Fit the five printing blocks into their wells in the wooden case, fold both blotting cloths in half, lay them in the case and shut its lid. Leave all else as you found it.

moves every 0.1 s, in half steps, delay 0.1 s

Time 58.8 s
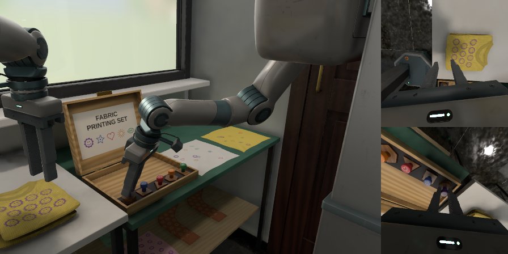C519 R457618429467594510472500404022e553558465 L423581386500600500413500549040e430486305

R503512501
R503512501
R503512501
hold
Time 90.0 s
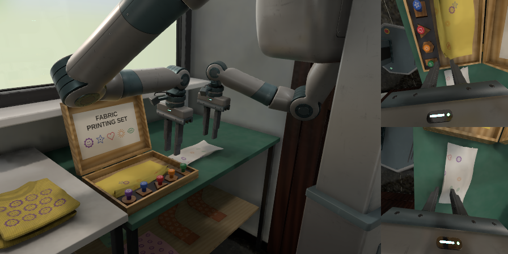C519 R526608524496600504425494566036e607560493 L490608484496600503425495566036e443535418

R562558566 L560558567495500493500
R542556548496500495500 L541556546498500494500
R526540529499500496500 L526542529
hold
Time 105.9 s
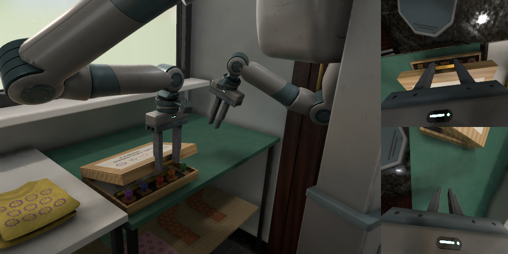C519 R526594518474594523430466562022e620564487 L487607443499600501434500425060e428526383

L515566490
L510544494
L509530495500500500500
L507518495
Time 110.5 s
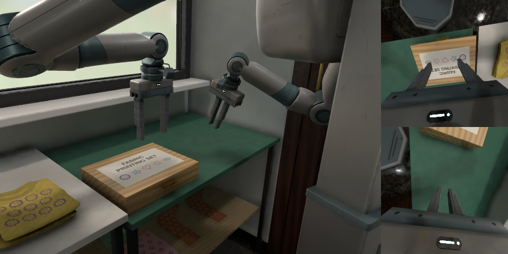C519 R526594518474594523430466562022e620564487 L473582455498600502434500425082e421513388

hold
hold
hold
hold
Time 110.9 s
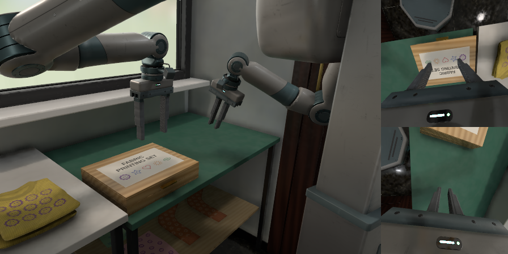C519 R526594518474594523430466562022e620564487 L473582455498600502434500425082e421513388

done
